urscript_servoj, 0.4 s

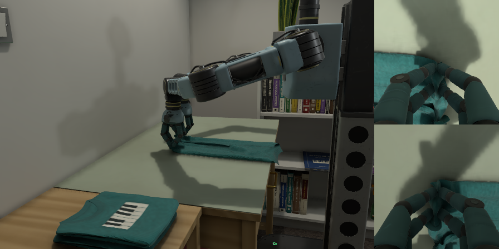R joints 72 18 -86 72 -108 82 53, 541 -69 41, 5 0 -100, -100 -1 -5, 0, tips 19 -6 132, 19 10 132, -19 7 131, -19 -12 131. L joints 72 19 -85 74 -109 82 58, 532 65 41, 5 0 -100, 100 5 5, 0, tips 19 8 132, 19 -8 132, -19 -9 131, -19 8 132. Torso joints 617. Base. Camera 100 1180 413, 31 -92 -25, -95 -31 -3
servoj([1.2606, 0.3166, -1.4941, 1.2508, -1.8885, 1.4319, 0.9316]) # right
rq_move(255) # right
set_thumb([0.019, -0.006, 0.132]) # right
set_index([0.019, 0.010, 0.132]) # right
set_middle([-0.019, 0.007, 0.131]) # right
set_ring([-0.019, -0.012, 0.131]) # right
servoj([1.2488, 0.3317, -1.4886, 1.2982, -1.8989, 1.4365, 1.0198]) # left
rq_move(255) # left
set_thumb([0.019, 0.008, 0.132]) # left
set_index([0.019, -0.008, 0.132]) # left
set_middle([-0.019, -0.009, 0.131]) # left
set_ring([-0.019, 0.008, 0.132]) # left
set_torso([0.617])
set_base([0.000, 0.000, 0.0000])

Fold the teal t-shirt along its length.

servoj([1.3047, 0.4686, -1.4832, 1.6418, -1.9384, 1.5009, 1.1669]) # right
set_thumb([0.019, 0.025, 0.111]) # right
set_index([0.019, -0.032, 0.099]) # right
set_middle([-0.019, -0.029, 0.102]) # right
set_ring([-0.019, 0.028, 0.102]) # right
servoj([1.2961, 0.4804, -1.4785, 1.6740, -1.9500, 1.5066, 1.2207]) # left
set_thumb([0.019, -0.022, 0.113]) # left
set_index([0.019, 0.034, 0.099]) # left
set_middle([-0.019, 0.030, 0.101]) # left
set_ring([-0.019, -0.033, 0.099]) # left
set_base([0.000, 0.000, -0.0003])
